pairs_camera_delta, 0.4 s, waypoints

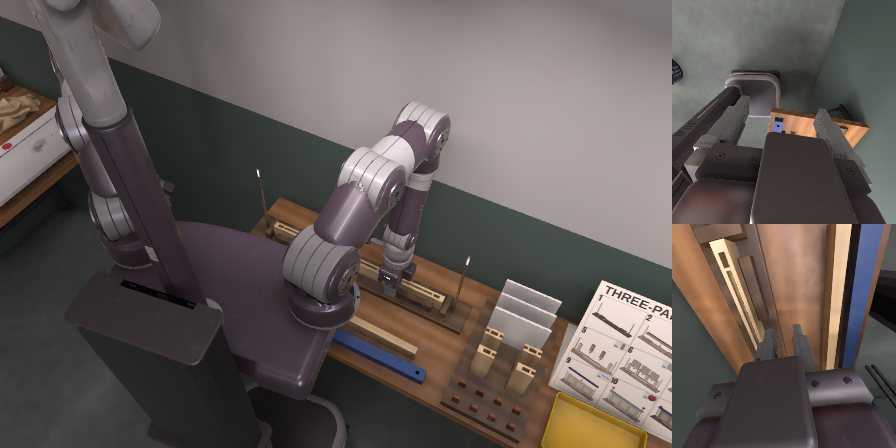R 143 157 1360, 1 61 79, -49 69 -53, 26. L -475 -22 1400, 2 63 77, 49 -68 54, 94. Base. Camera 1276, -2 -62 -78

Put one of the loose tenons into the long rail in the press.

R: position x=+84 y=+110 z=-99 rotation rx=-0.5 ry=+0.4 rz=-0.2 | L: position x=+0 y=+0 z=+0
